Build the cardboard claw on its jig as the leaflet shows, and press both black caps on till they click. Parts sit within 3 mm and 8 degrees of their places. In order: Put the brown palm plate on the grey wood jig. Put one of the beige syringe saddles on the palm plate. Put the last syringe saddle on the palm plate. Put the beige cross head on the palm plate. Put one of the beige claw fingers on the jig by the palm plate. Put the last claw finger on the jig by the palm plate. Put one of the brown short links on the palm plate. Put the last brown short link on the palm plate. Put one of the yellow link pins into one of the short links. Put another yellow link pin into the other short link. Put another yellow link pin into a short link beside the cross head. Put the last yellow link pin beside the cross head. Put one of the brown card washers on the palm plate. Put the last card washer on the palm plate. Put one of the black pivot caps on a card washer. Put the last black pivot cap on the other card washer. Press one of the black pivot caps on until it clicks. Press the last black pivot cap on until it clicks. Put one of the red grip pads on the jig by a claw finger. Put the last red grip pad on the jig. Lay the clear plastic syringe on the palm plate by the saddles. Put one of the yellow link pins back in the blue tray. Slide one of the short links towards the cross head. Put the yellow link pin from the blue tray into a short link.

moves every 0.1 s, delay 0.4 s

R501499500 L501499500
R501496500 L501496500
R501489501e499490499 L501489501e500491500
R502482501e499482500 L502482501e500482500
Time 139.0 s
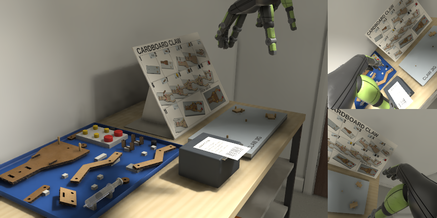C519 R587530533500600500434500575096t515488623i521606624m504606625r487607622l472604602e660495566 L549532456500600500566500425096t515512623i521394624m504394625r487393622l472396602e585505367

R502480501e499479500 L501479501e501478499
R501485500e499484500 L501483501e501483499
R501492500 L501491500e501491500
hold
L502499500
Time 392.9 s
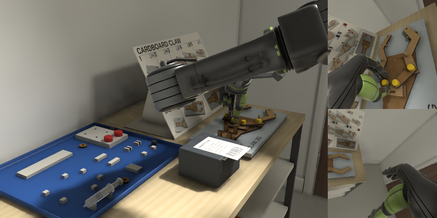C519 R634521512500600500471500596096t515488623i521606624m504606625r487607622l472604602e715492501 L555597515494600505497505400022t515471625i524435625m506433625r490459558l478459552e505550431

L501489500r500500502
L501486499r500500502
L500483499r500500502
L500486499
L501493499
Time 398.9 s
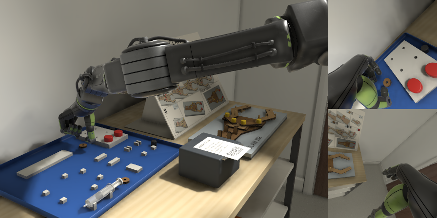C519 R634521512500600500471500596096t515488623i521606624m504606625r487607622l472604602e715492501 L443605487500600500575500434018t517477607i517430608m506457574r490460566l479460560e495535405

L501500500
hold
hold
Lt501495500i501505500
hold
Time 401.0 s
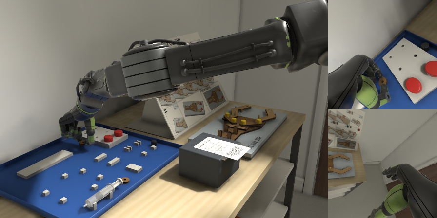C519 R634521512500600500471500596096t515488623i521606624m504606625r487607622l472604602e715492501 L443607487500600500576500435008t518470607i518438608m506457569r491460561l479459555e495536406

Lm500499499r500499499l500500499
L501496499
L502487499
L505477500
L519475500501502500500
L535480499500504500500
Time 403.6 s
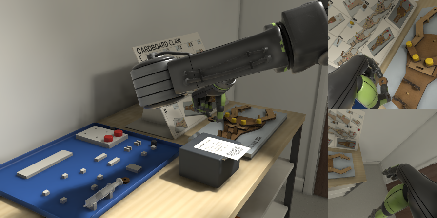C519 R634521512500600500471500596096t515488623i521606624m504606625r487607622l472604602e715492501 L537594502500600499545499411008t518470607i518438608m506456565r490458558l478459552e499544417

L542499524500505500500e527510537
L538500521500504500500e526508533
L531501517e523506526
L524501514501501500500t499497498r500499499
L515503508
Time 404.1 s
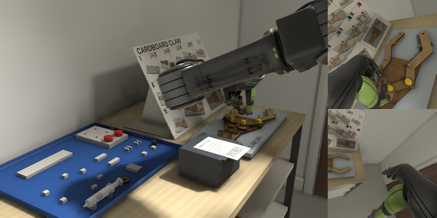C519 R634521512500600500471500596096t515488623i521606624m504606625r487607622l472604602e715492501 L562594516501600498535498406008t518470607i518438608m506456565r490458558l478459552e511552441

L507506503
L502504500
hold
L500499499500500500500
hold
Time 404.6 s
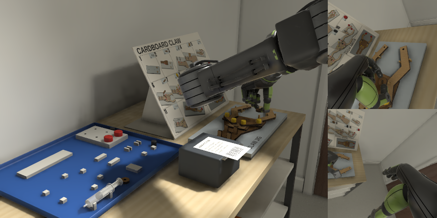C519 R635521512500600500471500596096t515488623i521606624m504606625r487607622l472604602e715492501 L576596524500600498532498405008t518470607i518438608m506456565r490458557l478459552e523556454

hold
L499501499
L499503499
L499504499
L500503499
L500502499
L500501499
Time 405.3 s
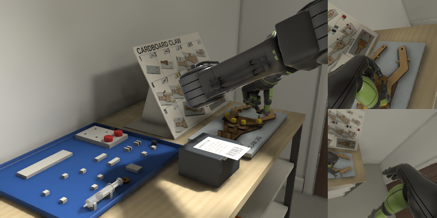C519 R635521512500600500471500596096t515488623i521606624m504606625r487607622l472604602e715492501 L576597524500600498532498405008t518470607i518438608m506456565r490458557l478459552e523556454

hold
hold
hold
hold
hold
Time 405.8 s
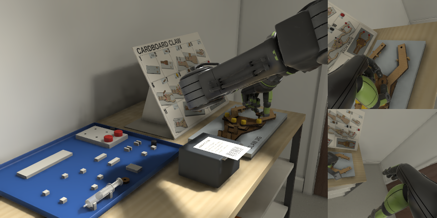C519 R635521512500600500471500596096t515488623i521606624m504606625r487607622l472604602e715492501 L576599524500600498532498405008t518470607i518438608m506456565r490458557l478459552e523557453

L499499498
hold
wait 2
L499502499
L499505499499500499500
L499506499
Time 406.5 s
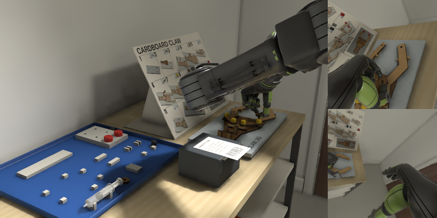C519 R635521512500600500471500596096t515488623i521606624m504606625r487607622l472604602e715492501 L576599524500600498532498405008t518470607i518438608m506456565r490458557l478459552e523557453

L499505499
L499505499
L499504499
L500502499
hold
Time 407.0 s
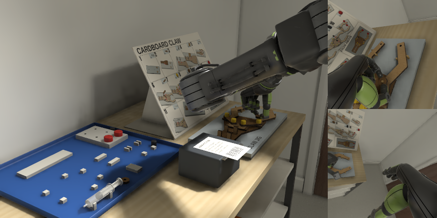C519 R635521512500600500471500596096t515488623i521606624m504606625r487607622l472604602e715492501 L576601524501600497532497405008t518470607i518438608m506456565r490458557l478459552e523558453

hold
L499500499t499499499i500503499
Lt500500501i500501500
Lt500502500i500498500
Lt500505502i500495500
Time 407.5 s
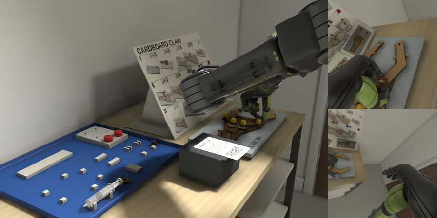C519 R635521512500600500471500596096t515488623i521606624m504606625r487607622l472604602e715492501 L576603524501600497532497405008t518470607i518438608m506456565r490458557l478459552e524559452

Lt499508500i499491500m500500502r500500502l500500502
Lt499505499i499493499m500501505
Li499497499m500500506r500502506l501503503
Lm500500506l501502503
L500498499t500499500m500500505r500500504l501501503
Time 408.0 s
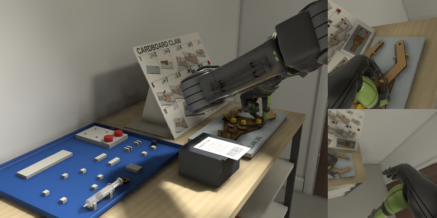C519 R635521512500600500471500596096t515488623i521606624m504606625r487607622l472604602e715492501 L575603524501600497532497405011t518472607i518436608m506456565r490458557l478459552e524559452

L500496499r500500502
L500492499r500500502l500500502
L500488499
L500483500r500500502l500500502
L500478500
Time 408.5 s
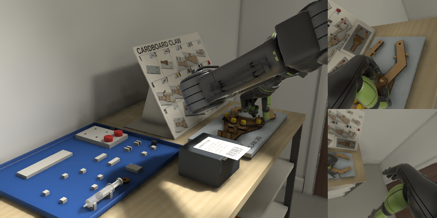C519 R635521512500600500471500596096t515488623i521606624m504606625r487607622l472604602e715492501 L575603524501600497532497405019t517477606i517430607m506456573r490459563l479461557e524559452

L499470499500502500500e495486506
L497461498500506500500e490480505
L486460495501509500500e482478495
L469468489500511500500
L457477485500513500500
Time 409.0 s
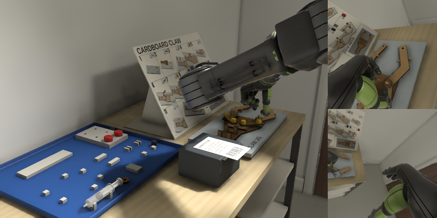C519 R635521512500600500471500596096t515488623i521606624m504606625r487607622l472604602e715492501 L575596524501600497532497405018t517476606i517430607m506456574r490459566l479461559e523556453

L451487483500514500500
L450493482501514500500
L450497483501514500500
L450499483500514500500
L450499482500513500500
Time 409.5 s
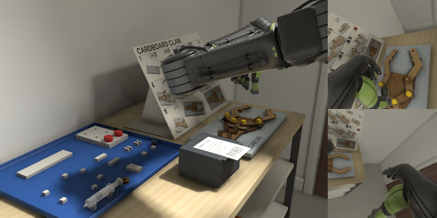C519 R635521512500600500471500596096t515488623i521606624m504606625r487607622l472604602e715492501 L564578520500600497515497401018t517476606i517430607m506456574r490459566l479461560e511545446

L451499481500513500500
L452499478500514501500
L454499474501514501500
L456499470501514500500
L459499466500514500500
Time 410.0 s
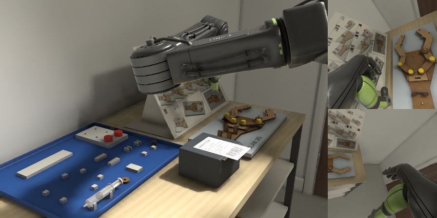C519 R634521512500600500471500596096t515488623i521606624m504606625r487607622l472604602e715492501 L535577511500600498488498401018t517476606i517430607m506456574r490459566l479461560e497537421

L464499463500514500500
L468499459500514500500
L471499456500514501500
L474499454500514501500
L477499452499514500500
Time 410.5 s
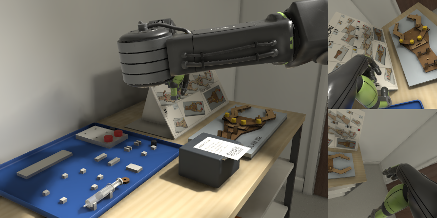C519 R634521512500600500471500596096t515488623i521606624m504606625r487607622l472604602e715492501 L510577496500600499462499407018t517476606i517430607m506456574r490459566l479461560e494528401

L478499451499514500500
L478500452500514500500e507485480
L479503452500514500500
L479508453499514500500
L481517456499514499500
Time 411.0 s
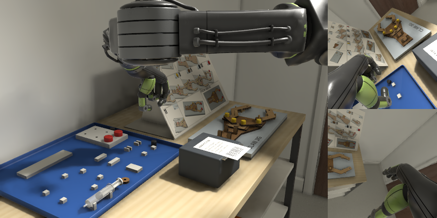C519 R634521511500600500471500596096t515488623i521606624m504606625r487607622l472604602e715492501 L493577472499600499439499421018t517476606i517430607m506456574r490459566l479461560e496516385

L484528463500514499500
L489537475500513500500
L496541488499510501500
L500539497499506500500
L501533500
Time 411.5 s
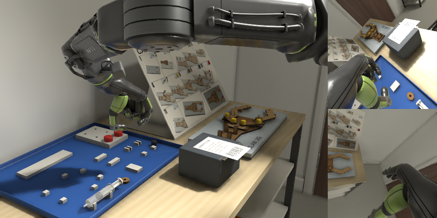C519 R634521511500600500471500596096t515488623i521606624m504606625r487607622l472604602e715492501 L481581446500600500421500439018t517476606i517430607m506456574r490459566l479461560e499509377

L502522499500501501500
L502508499
hold
hold
hold
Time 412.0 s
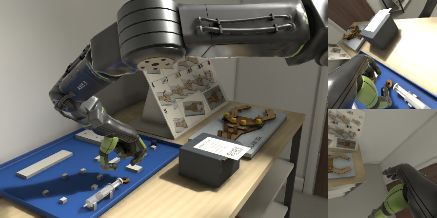C519 R634521512500600500471500596096t515488623i521606624m504606625r487607622l472604602e715492501 L477602440501600500412501452018t517476606i517430607m506456574r490459566l479461560e496517384

hold
hold
L502498500
hold
hold
L501499500
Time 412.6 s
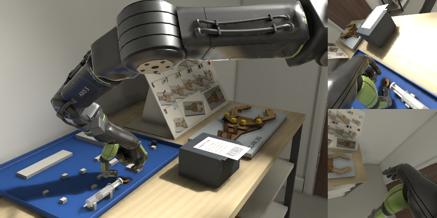C519 R634521512500600500471500596096t515488623i521606624m504606625r487607622l472604602e715492501 L478604440500600500412500453018t517476606i517430607m506456574r490459566l479461560e496518384

hold
L501500500
L500504500
L500508501500501500500
L500509501
L500508500
L501505499
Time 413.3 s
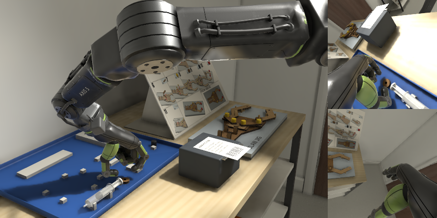C519 R634521512500600500471500596096t515488623i521606624m504606625r487607622l472604602e715492501 L478605440500600500412500452018t517476606i517430607m506456574r490459566l479461560e496518385

L502503499
hold
hold
hold
Lt500495500i500505500
